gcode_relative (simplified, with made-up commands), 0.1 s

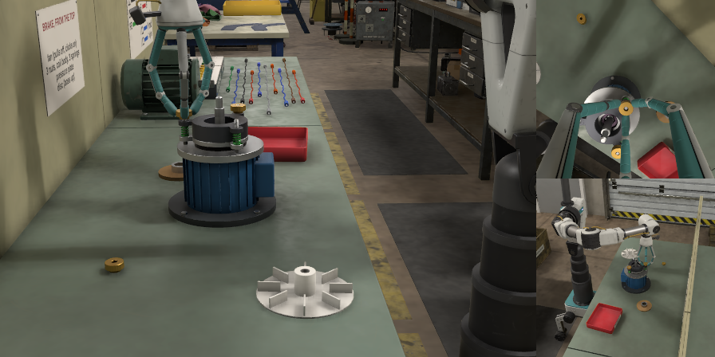R 563 -168 186, 0 0 -100, 17 -98 0, 23, tips 0 -17 199, 16 10 199, -17 9 199. Base. Camera 429 1027 466, -1 -95 -32, -100 1 -1

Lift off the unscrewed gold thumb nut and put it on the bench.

G91 G1 X0.1 Y-0.1 Z1.0 A0.1 B0.0 C12.8 S7.5
M100 (thumb) 0.0 1.1 -0.4
M100 (index) -1.0 -0.5 -0.2
M100 (middle) 1.9 -0.4 -0.7
